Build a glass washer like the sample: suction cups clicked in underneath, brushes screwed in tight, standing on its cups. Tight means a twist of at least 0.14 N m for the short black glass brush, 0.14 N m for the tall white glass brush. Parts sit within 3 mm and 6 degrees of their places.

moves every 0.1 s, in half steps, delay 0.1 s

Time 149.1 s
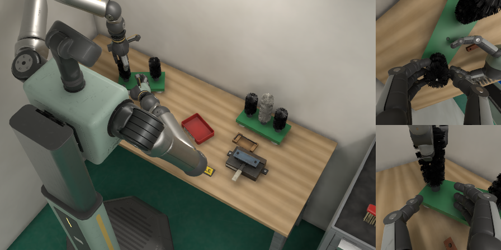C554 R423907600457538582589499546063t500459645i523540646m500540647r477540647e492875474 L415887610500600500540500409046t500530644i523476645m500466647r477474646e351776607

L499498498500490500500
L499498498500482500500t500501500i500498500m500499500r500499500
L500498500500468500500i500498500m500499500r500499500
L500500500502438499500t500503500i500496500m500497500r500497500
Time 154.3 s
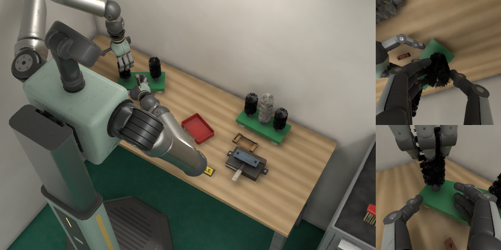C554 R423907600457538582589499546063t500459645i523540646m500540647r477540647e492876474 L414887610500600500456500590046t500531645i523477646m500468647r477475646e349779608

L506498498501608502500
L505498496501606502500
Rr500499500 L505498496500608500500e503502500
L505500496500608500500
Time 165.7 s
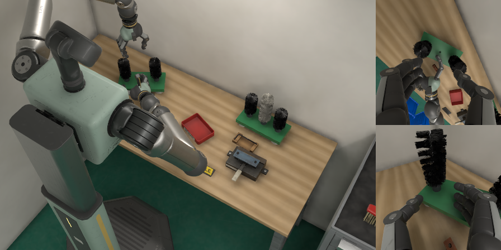C554 R423907600457538582589499547063t500459645i523540646m500540647r477540647e492875474 L430864609499600503591499542064t500541645i523460646m500459646r477460647e360767604

L533496499499398496500e536496493
L534498498501400494500e533510499
L532504497500400497500e534506498
L533508499499398496500e536506496
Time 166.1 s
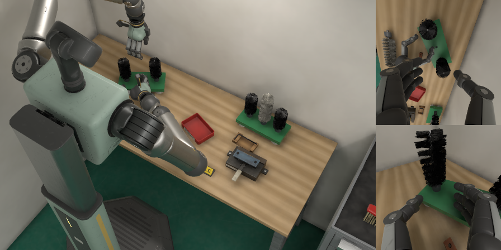C554 R423907600457538582588499547063t500459645i523540646m500540647r477540647e492876474 L438863609499600503537498593064t500541645i523460646m500459646r477460647e367767603

L534516498499398496500e534520500
L532522497499398496500e534522500
L530526499497400497500e536520499
L527532498497406497500e533530502
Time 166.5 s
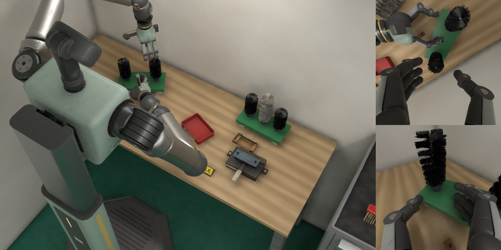C554 R423907600457538582588499547063t500459645i523540646m500540647r477540647e492876474 L445867609500600501462499592064t500541645i523460646m500459646r477460647e374769603

Rr500499500 L523538499499438498500
L514540499500474500500
L507524499
hold
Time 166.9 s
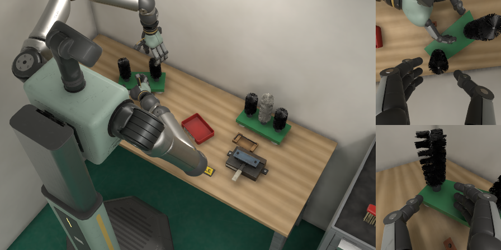C554 R423907600457538582588499547063t500459645i523540646m500540647r477540647e492876474 L449876609499600500430500571064t500541645i523460646m500459646r477460647e380776603

hold
hold
L497508497499500498500t500498500i500502500m500502500r500502500
L496518495i500501500m500501500r500501500
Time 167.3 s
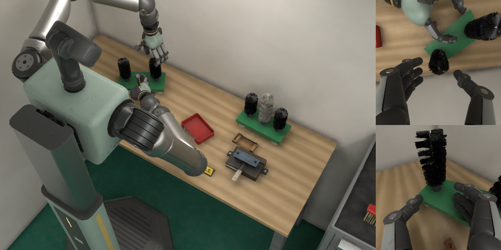C554 R423907600457538582588499547063t500459645i523540646m500540647r477540647e492876474 L449876609500600500430500572064t500541645i523460646m500459646r477460647e381776603

L496524498t500493500i500503500m500503500r500503500
L497526500t500499500i500501500m500501500r500501500
L499528498m500501500
L499528498
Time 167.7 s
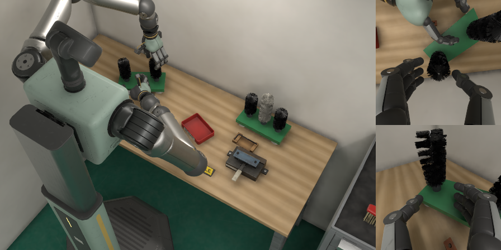C554 R423907600457538582588499547063t500459645i523540646m500540647r477540647e492876474 L449882608500600499430501571059t500538645i523462646m500461647r477462647e380779604

L500520500
L499512498
L499504498
L499500498
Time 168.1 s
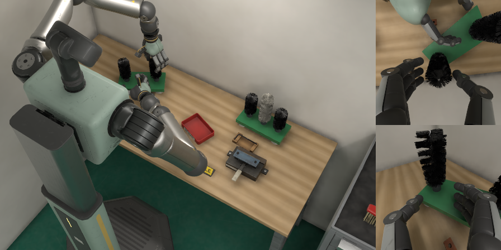C554 R423907600457538582588499547063t500459645i523540646m500540647r477540647e492876474 L449886608500600499430501571060t500539645i523462646m500461647r477462647e381782605

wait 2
L499498498500502500500t500497500i500503500m500503500r500504500
L499498498500506500500t500493500i500507500m500507500r500507500
L499498498500508500500t500490500i500510500m500510500r500510500
L502500499500510500500t500489500i500511500m500511500r500511500
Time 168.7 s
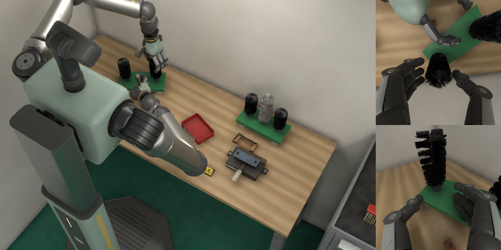C554 R423907600457538582588499547063t500459645i523540646m500540647r477540647e492876474 L449886609500600499431501573055t500537645i523465646m500464647r477465647e381782605

L502500499500518500500t500498500i500501500m500501500r500501500
L502498499500532500500t500494498i500499499m500501499r500500499
L502500499500562500500t500490497i500500499m500503499r500501499e509480492
L502500499500592500500t500489497m500504499
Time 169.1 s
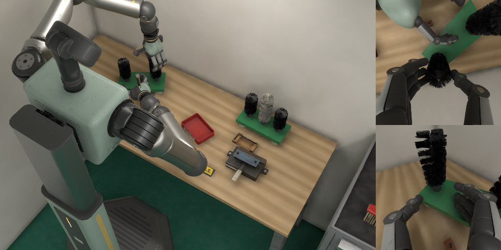C554 R423907600457538582588499547063t500459645i523540646m500540647r477540646e492876474 L449886609500600499443501582048t500533645i523471646m500468647r477471647e382781604

L503498497500606500500t500488498i500505500m500508499r500505499
L503498495500608500500t500488498
L503498495502610499500m500509499e506490495
L502498496502610499500m500510498r500504499
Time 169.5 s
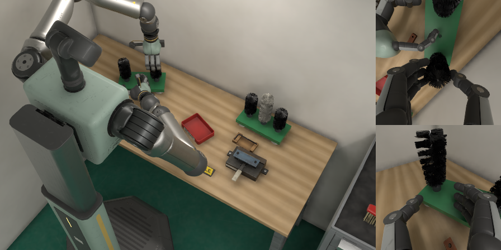C554 R423908600457538582589499546063t500459645i523540646m500540647r477540646e492875474 L449886609500600499513501599046t500531645i523475646m500468647r477474646e384776602

L502498496500610500500e506500498
L502498496501610502500e507506499
L500498497501610502500e504502499
Rr500499501 L499498496500610500500e503504500
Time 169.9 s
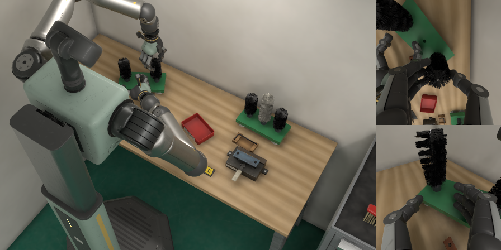C554 R424908600458538582589499546063t500459645i523540646m500540647r477540646e492876474 L449886609500600499581500558045t500531645i523476646m500468647r477474646e384775602

L499498496500610500500e503504500
L496498495500610500500e503504500
Rr500500501 L496498495501608502500e503496497
L496498495501610502500e502500499
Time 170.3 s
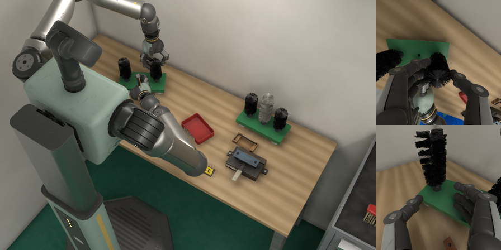C554 R424907600458538582589499546063t500459645i523540646m500540647r477539646e492875474 L450886608500600499598500481045t500531645i523476646m500468647r477474646e384776602

L495498497500610500500e498504501
L494498499500600500500e498502501
L494498499500564500500
Rr500501501
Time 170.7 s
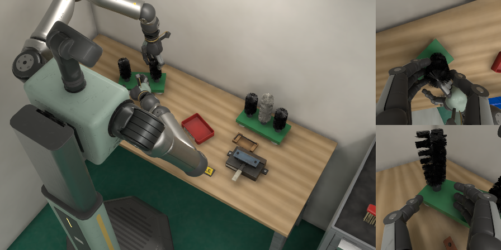C554 R424907600457538582589499546063t500459645i523540646m500540647r477539647e492876474 L450886608501600499554499416045t500531645i523476646m500468647r477474646e384775602

hold
Rr500501500
Lt500491498m500508499r500503500
Rr500502500 L494498499501496502500t500497500m500503500r500501500
L494498499501494502500t500501500m500499500r500499500
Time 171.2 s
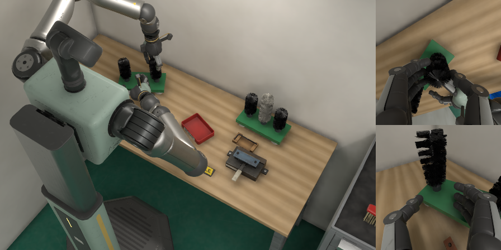C554 R423907600457538582589499546063t500459645i523540646m500540647r477539647e492876474 L450886608501600499546499411046t500531645i523476646m500467647r477474646e384775602

L494498499500492500500i500499500
L494500499500488500500t500501500i500498500m500499500r500499500
L497500500500480500500m500499500r500498500
L498498501500468500500t500502500i500496500m500497500r500496500
